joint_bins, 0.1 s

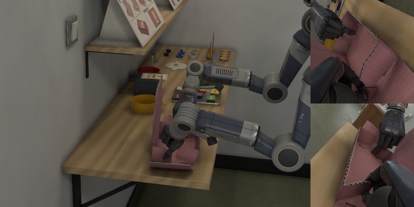R joints 23 30 -28 67 59 -87 -84, 499 -106 25, 5 15 -99, 5 99 15, 0, tips 9 56 117, 17 61 126, 7 46 62, -10 43 56, -22 42 51. L joints 7 20 -8 80 41 -76 -99, 533 101 30, 44 -1 -90, 1 100 -1, 0, tips 13 -45 123, 16 -55 125, 6 -46 63, -10 -43 56, -22 -41 51. Torso joints 599. Base. Camera 270 1590 799, 19 -91 -36, -98 -21 2

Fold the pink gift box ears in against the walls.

128 128 128 128 128 128 128 0 127 128 128 128 128 128 128 128 128 128 128 128 128 128 128 128 128 128 128 128 128 128 1 128 128 128 128 128 128 128 128 128 128 128 128 128 128 128 128 128 128 128
